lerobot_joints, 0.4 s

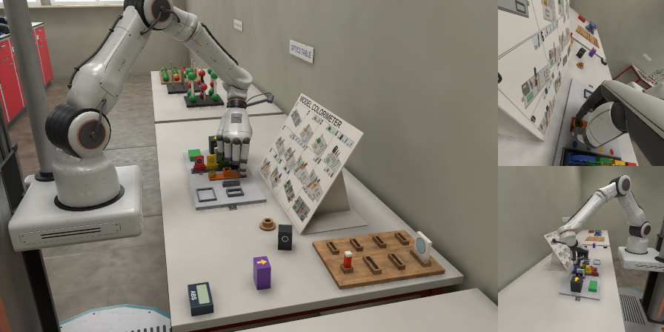R joints -37 36 95 -51 96 122, 505 210 40, -1 0 -100, -26 -96 0, 9, tips 19 45 177, 24 86 179, 10 62 98, -14 58 88, -31 58 79. Torso joints 471. Base. Camera 245 -1022 592, 21 89 -40, 97 -23 -1
{"j1.pos": -36.6, "j2.pos": 36.2, "j3.pos": 95.1, "j4.pos": -51.1, "j5.pos": 96.3, "j6.pos": 122.4, "grip.pos": 6, "thumb_x.pos": 18.5, "thumb_y.pos": 44.6, "thumb_z.pos": 177.3, "index_x.pos": 24.2, "index_y.pos": 86.4, "index_z.pos": 178.5, "middle_x.pos": 9.7, "middle_y.pos": 62.4, "middle_z.pos": 98.3, "ring_x.pos": -14.1, "ring_y.pos": 57.9, "ring_z.pos": 88.3, "little_x.pos": -30.9, "little_y.pos": 57.7, "little_z.pos": 79.2, "t1.pos": 470.8, "forward.pos": 0.0, "left.pos": 0.0, "turn_left.pos": 0.0}

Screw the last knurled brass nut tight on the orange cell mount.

{"j1.pos": -36.6, "j2.pos": 36.2, "j3.pos": 95.0, "j4.pos": -51.1, "j5.pos": 96.3, "j6.pos": 122.4, "grip.pos": 11, "thumb_x.pos": 20.0, "thumb_y.pos": 40.1, "thumb_z.pos": 177.1, "index_x.pos": 23.4, "index_y.pos": 91.1, "index_z.pos": 178.5, "middle_x.pos": 9.7, "middle_y.pos": 62.3, "middle_z.pos": 98.3, "ring_x.pos": -14.2, "ring_y.pos": 57.8, "ring_z.pos": 87.6, "little_x.pos": -30.5, "little_y.pos": 57.7, "little_z.pos": 79.2, "t1.pos": 470.9, "forward.pos": 0.0, "left.pos": -0.1, "turn_left.pos": 0.0}
